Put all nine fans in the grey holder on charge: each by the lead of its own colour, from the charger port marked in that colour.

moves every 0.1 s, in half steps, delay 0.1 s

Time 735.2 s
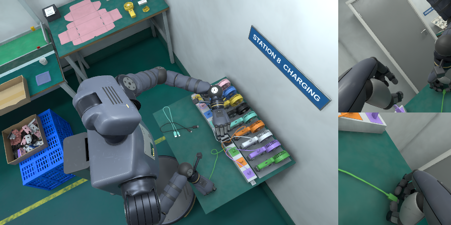C562 R506807291500600499584500446005t517533606i518562607m506543574r490540566l479539560e438756239 L524751338504577436493564577008t515470625i515437626m507456574r490459566l478461560e453732422

Rt500502500i500496500
Ri500496500
Rt501498500i500500501
Rt501500499i501498499m500500499r500500499l500500499
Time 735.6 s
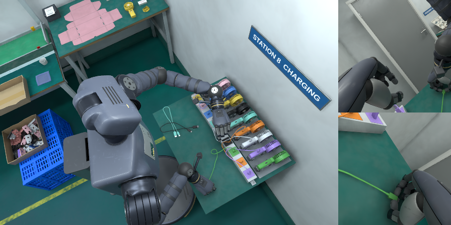C562 R507807291500600499584499446002t517535606i518559607m506543574r490540566l479539560e438756239 L524751338504577436493564577008t515470625i515437626m507456574r490459566l478461560e453732422

Rt501503498i501496498m500500497r500500497l501500497
Rt501505498i501495498
Rt500504498m500500497r500500497l501500497
Rt500505499i500495499m500500497r500500497l501500497
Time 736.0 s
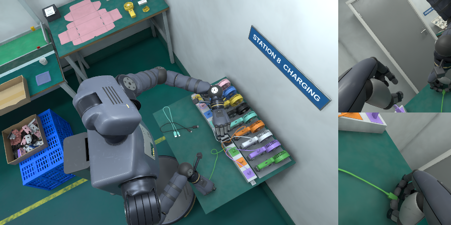C562 R506807291500600499584500446001t518535605i519558606m506543572r490540564l479539558e438756239 L524751338504577436493564577008t515470625i515437626m507456574r490459565l478461560e453732422

Rm500500497r500500497
Rt500505498m500500497r500500497l500500498
Ri501494498m500500497r500500497l500500498
R497496501t501509496i502491496m500500497r500501498l500501498 L500506496499502497500
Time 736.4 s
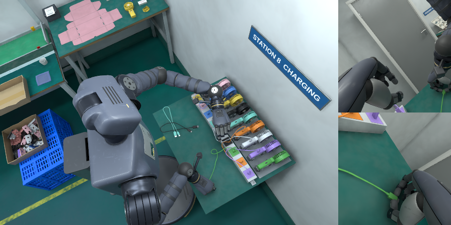C562 R507807291500600499584500446001t518535606i518558607m506544568r490540560l479539555e438756239 L524751338504577436493564577008t515470625i515437626m507456574r490459565l478461560e453732422

R498480504t502514493i503486493m500500497 L496518490499504493500
R504464510503498497500t502514492i503486492m500501498r499501499l500501499 L495524487497506486500
R510454517513492490500t501516491i503485491m500501498r499501498l500501499 L495524487496508483500
R512456522519488486500 L494522489497510481500e500510489
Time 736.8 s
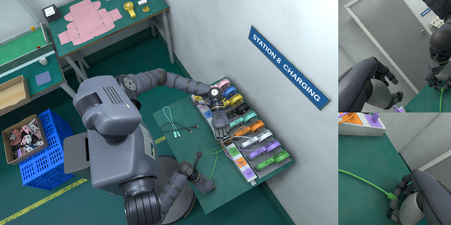C562 R507803292501600500585500447001t518535606i518558608m506544564r490541558l479540553e438757239 L524754337507576435499565576008t515470625i515437626m507456574r490459565l478461560e453734420

R513464525522486483500r500501499l500501499 L494520489499508482500
R515470526523486481500 L494518489499508482500
R515474526526486480500 L493518491496508483500
R514478528526486480500t502515491r500501499e507488464 L496520490496508483500
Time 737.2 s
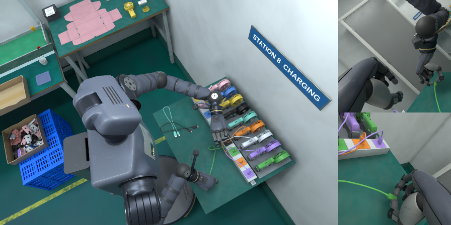C562 R510795298512598516589497455001t517535606i519558608m506545563r490542557l478541551e437755234 L523759334513573433513566574008t515470625i515437626m507456574r490459566l478461560e453736418

R514480528525486482500 L496520488497510481500
R515482526525486482500 L496524483497510481500
R515484526524486480500 L497526481498508484500
R513484527524486480500 L500526480498506488500
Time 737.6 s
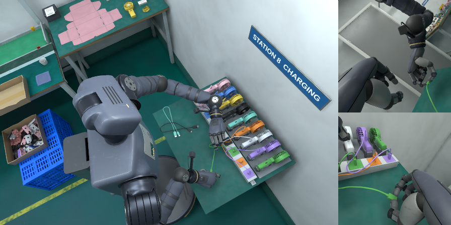C562 R514790305522591536593492464001t517535606i519558608m506545563r490543556l478542551e439753227 L522763331518569430527565571008t515470625i515437626m507456574r490459566l478461560e453739414

R513486527526484480500 L502524479
R513486527526484480500 L503522482
R513488525525486482500 L503518482
R511488526523486481500 L503512488
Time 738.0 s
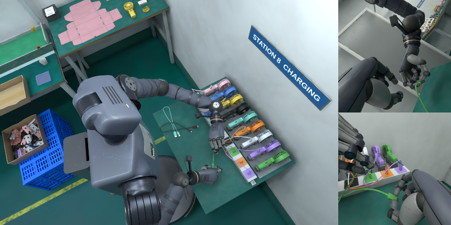C562 R517786312530578555595483472001t517535606i519558608m506545563r490543556l478542551e439751222 L522769327519568429532564570008t515470625i515437626m507456574r490459566l478461560e454742409

R508484527522488483500e501500498
R504488521516490487500 L500500500
R502494510
R501498503503500499500
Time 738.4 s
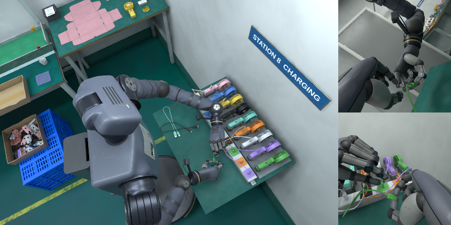C562 R519783318532565569595476478001t517535606i519558608m506545563r490543556l478542551e439750221 L523770325519568429532564570008t515470625i515437626m507456574r490459566l478461560e454743408

hold
hold
hold
L486510498497490497500
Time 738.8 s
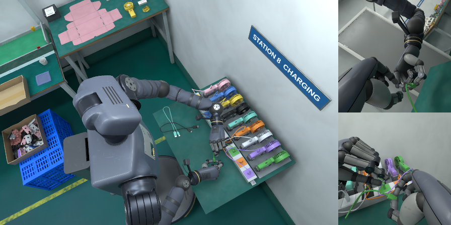C562 R519782319533564570594476478001t517535606i519558608m506545563r490543556l478542551e439751222 L523770325519568429532564570008t515470625i515437626m507456574r490459566l478461560e454743408

L473520497496482494500
L472528490496484494500
Rt503515492 L478528484497490497500
L491524481498494499500
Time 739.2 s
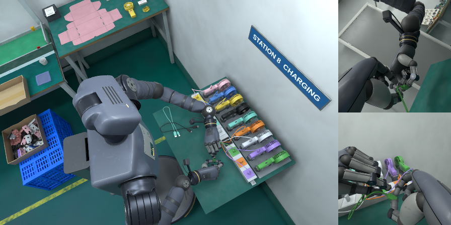C562 R519782319533564570594476478001t517535606i519558608m506545563r490543556l478542551e439751222 L518775324529565430527565571008t515470625i515437626m507456574r490459566l478461560e446746408

L500520485
L501512492
Le505496504
hold
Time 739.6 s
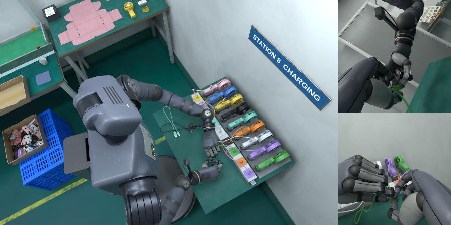C562 R519782318533564570594476478001t518535606i519558608m506545563r490543556l478542551e439751222 L518778321530565430526565571008t515470625i515437626m507456574r490459566l478461560e444748406

hold
Lt500495500i501506500
hold
Lt500495500i501507500
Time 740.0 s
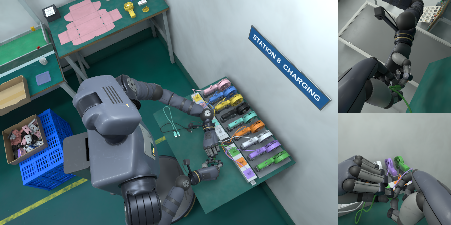C562 R519782318533564570594476478001t518535606i519558608m506545563r490543556l478542551e439751222 L518778321530565430526565571004t515467625i516440626m507456574r490459566l478461560e444747407

Lt500495500i501507500
Lt500495500i500502499
Lt500495500
Lt500497499i501507498
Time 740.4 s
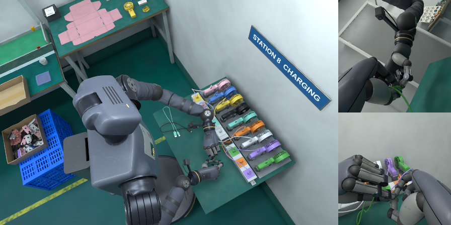C562 R519782319533564570594476478001t518535606i519558608m506545563r490543556l478542551e439751222 L517778321530565430526565571000t515463625i516443626m507456574r490459566l478461560e444747407

Lt501494497i502512497m500500499r500500499l501499499
Lt501490496i502516496m500500497r500500497l501500497
Lt501488496i502516495l501500497
Li503516494m500500497r500500497l501500497
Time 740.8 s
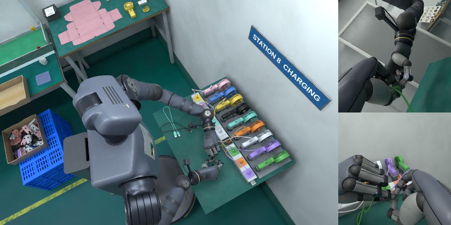C562 R519782319533564570594476478001t518535607i519558608m506545563r490543556l478542551e439751222 L517778321530565430526565571000t515462624i516445627m507456572r490459563l479461558e444747407

Lm500500497r500500497l501499497
Lm500500497
Lt501487496m500500497r500500497l500500498
Lm500500497l500500498
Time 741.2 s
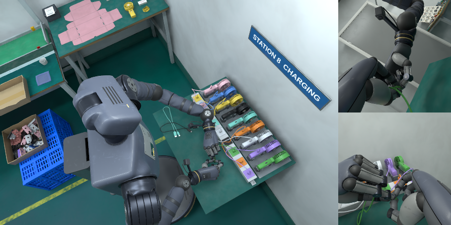C562 R519782319533564570594476478001t518535607i519557608m506545563r490543556l478542551e439751222 L518778321530565430526565571000t515462624i517445626m507456568r490460560l479460554e444747407

Lt501488496i502515495
Lt501492497i501510496m500500501r500500501l500500501
Lt501499499i500501498m500500505r500501503
Lt500504500i499495499m500500506r500500506l500501505
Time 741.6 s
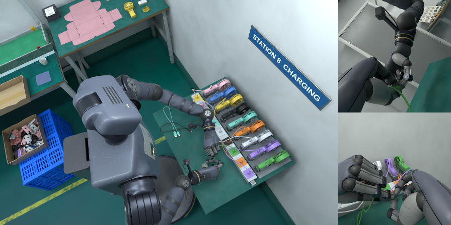C562 R519782319533564570594476478001t518535607i519557608m506545563r490543556l478542551e439751222 L518778321530565430526565571000t515462624i516445626m507456567r490460559l479460554e444747407

Lt500505500i499494499m500500503
Lt500505500m499500502l500500503
Lt500502500m499500502r500500502l500500502
Li500499500
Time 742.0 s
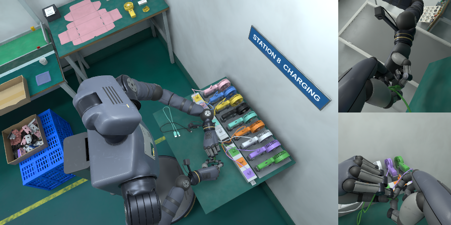C562 R519782318533564570594476478001t518535607i519557608m506545563r490543556l478542551e439751222 L518778321530565430526565571005t515467624i515439625m506456572r490460565l478461558e444747407

Lm500500502
L502498501
L504498502
L504500500i500501500
hold
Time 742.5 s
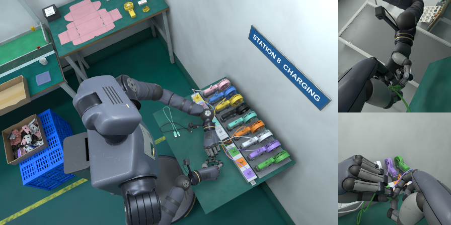C562 R519782318533564570594476478001t518535607i519557608m506545563r490543556l478542551e439751222 L518778321530565430526565571005t515467624i516439625m506456574r490460566l478461559e444747407

L500500500
hold
Lt500496500i500503500
Lt500495500i500504500
Lt500495500
Lt500495500i500499500
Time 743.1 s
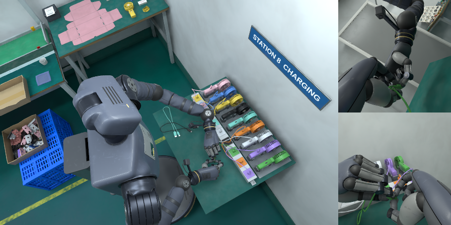C562 R519782318533564570594476478001t518535607i519557608m506545563r490543556l478542551e439751222 L518778321530565430526565571001t515464624i516441625m506456574r490460566l478461559e445747406

Lt500496500
Lt500495500
Lt501497499i501505499m500500499
Lt501492497i501510498m500500497r500499498l501499498
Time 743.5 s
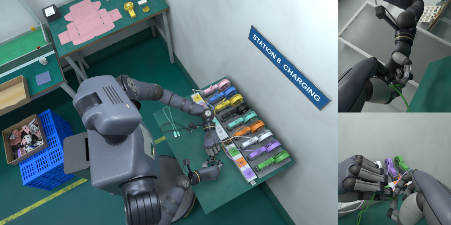C562 R519782318533564570594476478001t518535607i519557608m506545563r490543556l478542551e439751222 L518778321530565430526565571000t515460625i516440625m506456575r490460566l478461559e445747406

Lt501489495i502513496r500500497
Lt501489496m500500497l501499497
Lm500500497r500500497
Lm500500497r500500497l500500498
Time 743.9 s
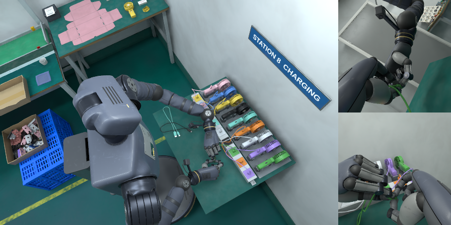C562 R519782319533564570594476478001t518535607i519557608m506545563r490543556l478542551e439751222 L518778321530565430526565571000t515460624i516443625m506456572r490460563l479460557e445747406

Lm500500497r500500497l500500498
Rt502512494i501488492
Rt501504498i500496498 Lm500500497r500500497l500499498
Rt500499500i497501500
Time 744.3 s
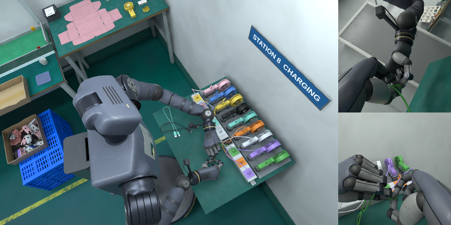C562 R519782318533564570594476478000t519536607i523557608m506545563r490543556l478542551e439751222 L518778321530565430526565571000t515460624i516443625m506456568r491460560l479460554e445747406

Rt500497500i495503500 Lm500500497r499499498l500499498
Rt500496501i499503500
Rt500496500i499504500 Lm500500497r500499499l500499498
Rt500496500i499506500m500499505r500500503l500499501
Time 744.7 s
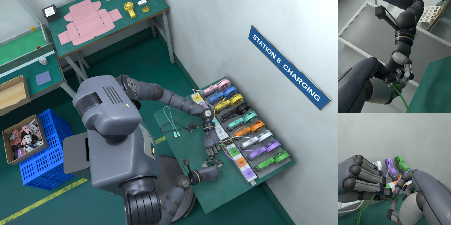C562 R519782319533564570594476478005t518532607i520560608m506545563r490543556l478542551e439751222 L518778321530565430526565571000t515460624i516443625m506456565r490459557l478459552e445747406

Ri498505499m500500506r500499504l501498505 Lm500499499r500499499
Rm500500506r500498507l500499504
Rm500500506r500499504l500499503
R499500497t499500499r500500503l500500502 Lr499498499
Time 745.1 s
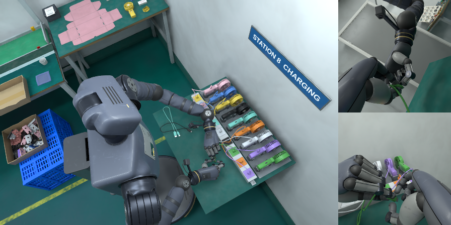C562 R519782319533564570594476478011t518529607i518566608m506544569r490541561l478540555e439751222 L518778321530565430526565571000t515460624i516443625m506455563r490458556l478458551e445747406

R499498487m500500503r500500502
R498496473r500500502l501500502
R497496462r500500502
R497494451l500500502 L499498502
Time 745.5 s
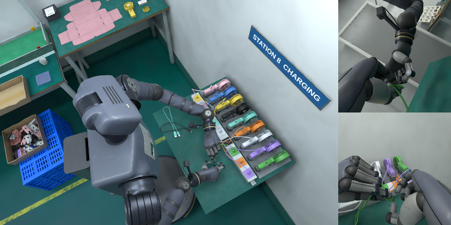C562 R519782316533564570594476478011t517529606i518566607m506544574r490541564l478540557e438749219 L518778321530565430526565571000t515460624i516443625m506455563r489457556l478458551e445747406

R496490442r500499501e496466448 L498486510
R496488438 L498470521502498501500
R496488438 L513456527507494503500
R496490448 L530450526513488505500
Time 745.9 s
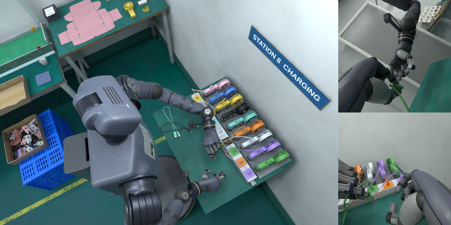C562 R518780303533564570595476478011t517529606i518566608m506544574r490540566l478540559e437742209 L518775324530565431525565572000t515460624i516443625m506455563r489457556l478458551e444746409

R498494469 L548456516518480508500
L560464506523476512500
L570472499525474513500
L575478492524474510500
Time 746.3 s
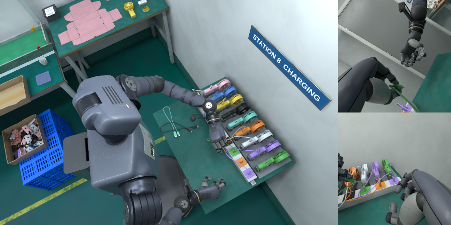C562 R518779296533564570595476478011t517529606i518566608m506544574r490540566l478540559e435737203 L528766328534576445511555583000t515460624i516443625m506455563r489457556l478458551e450739415

L575484486523474512500
L576488484523474512500
L578492480523474512500e578462474
L580498479526474511500
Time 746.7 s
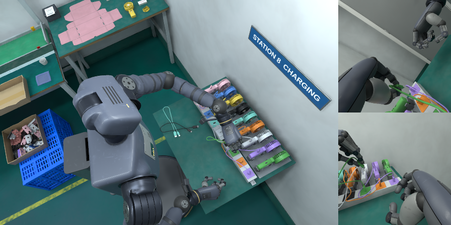C562 R518779296533564570594476478011t517529606i518566608m506544574r490540566l478540559e435737203 L545763326536587467490539592000t515460624i516443625m506455563r489457556l478458551e466732414

L583502478526474511500
L582508476523474512500
L583516472523474512500
L582524469524476510500
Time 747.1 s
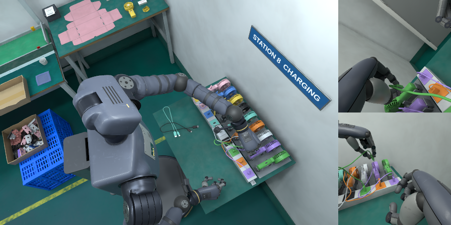C562 R518779296533564570594476478011t517529606i518566608m506544574r490540566l478540559e435737203 L563763323532594490470520593000t515460624i516443625m506455563r489457556l478458551e483725402

L573530470522480509500
L561536473516484509500
L544540477509490504500
L528538484e516490452
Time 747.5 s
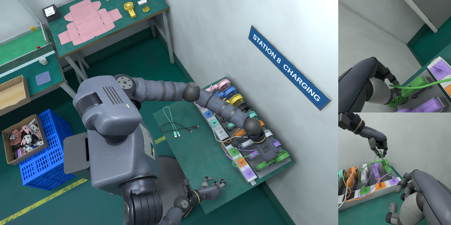C562 R518779296533564570594476478011t517529606i518566608m506544574r490540566l478540559e435737203 L579770317524597509455503589000t515460624i516443625m506455563r489457556l478458551e495719383

L512522492
L503506499
hold
hold
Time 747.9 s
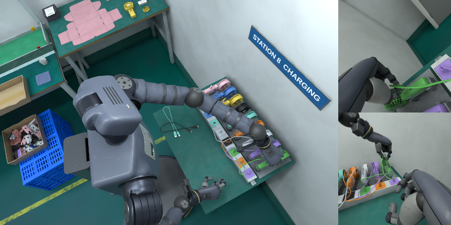C562 R518779296533564570594476478011t517529606i518566608m506544574r490540566l478540559e435737203 L583774315524596511453501588000t515460624i516443625m506455563r489457556l478458551e497717376

hold
hold
hold
hold
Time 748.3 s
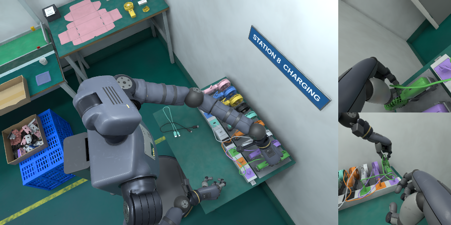C562 R518779296533564570594476478011t517529606i518566608m506544574r490540566l478540559e435737203 L583774315524596511453502588000t515460624i516443625m506455563r489457556l478458551e497718376

hold
L501514503492496508500e503496493
L500526504488492514500e505492489
L501526503488492512500e505494489
